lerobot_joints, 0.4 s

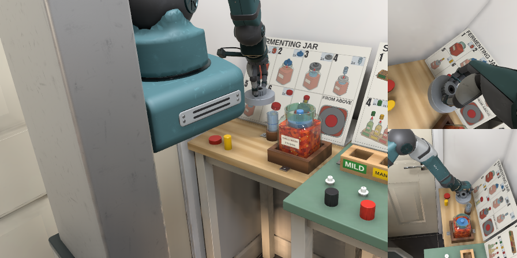R joints -31 59 97 -14 0, 574 325 177, 2 1 -100, 86 51 2, 35, tips 15 22 124, 22 71 125, 4 72 125. Torso joints 827. Base. Camera -281 -546 635, 52 74 -43, 79 -61 -10
{"j1.pos": -30.8, "j2.pos": 59.4, "j3.pos": 96.6, "j4.pos": -14.4, "j5.pos": 0.2, "grip.pos": 36, "thumb_x.pos": 14.8, "thumb_y.pos": 21.7, "thumb_z.pos": 124.0, "index_x.pos": 21.9, "index_y.pos": 70.6, "index_z.pos": 124.8, "middle_x.pos": 4.3, "middle_y.pos": 72.0, "middle_z.pos": 124.9, "t1.pos": 827.4, "forward.pos": 0.0, "left.pos": 0.0, "turn_left.pos": 0.0}

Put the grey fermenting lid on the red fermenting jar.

{"j1.pos": -22.7, "j2.pos": 49.3, "j3.pos": 109.6, "j4.pos": -17.0, "j5.pos": 0.1, "grip.pos": 21, "thumb_x.pos": 17.0, "thumb_y.pos": 45.4, "thumb_z.pos": 118.0, "index_x.pos": 21.0, "index_y.pos": 56.4, "index_z.pos": 120.9, "middle_x.pos": 4.8, "middle_y.pos": 64.4, "middle_z.pos": 122.7, "t1.pos": 827.4, "forward.pos": 0.0, "left.pos": 0.0, "turn_left.pos": 0.0}
